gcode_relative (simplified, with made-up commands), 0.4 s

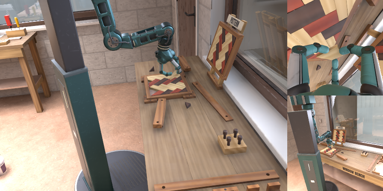R 397 -126 893, 41 -18 -89, 74 -50 45, 34, tips 0 -27 137, 18 10 136, -24 14 137. Base. Camera -354 -1180 1479, 40 78 -48, 86 -50 -10

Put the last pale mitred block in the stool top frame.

G91 G1 X-38.0 Y0.3 Z-1.7 A10.9 B4.6 C-29.8 S18.4
